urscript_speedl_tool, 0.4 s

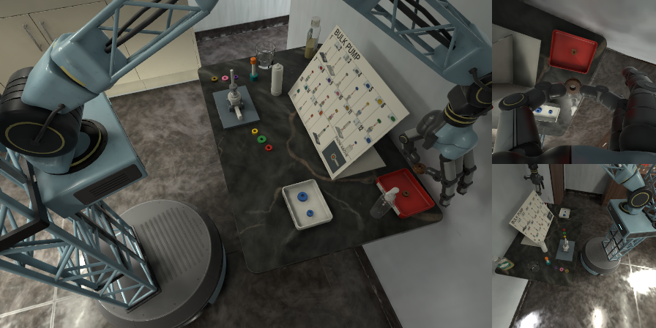R 425 628 393, 3 100 -5, 51 -6 -86, 21, tips 0 -25 158, 30 95 176, 0 19 160, -30 95 177. Camera 1551, -3 83 55, 100 4 0

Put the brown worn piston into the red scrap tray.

speedl(in_tool([0.001, -0.001, 0.097, 0.00, 0.02, 0.00]), a=5)
rq_move(245)
set_thumb([0.000, 0.000, 0.000])
set_index([0.000, 0.000, 0.000])
set_middle([0.000, 0.000, 0.000])
set_ring([0.000, 0.000, 0.000])
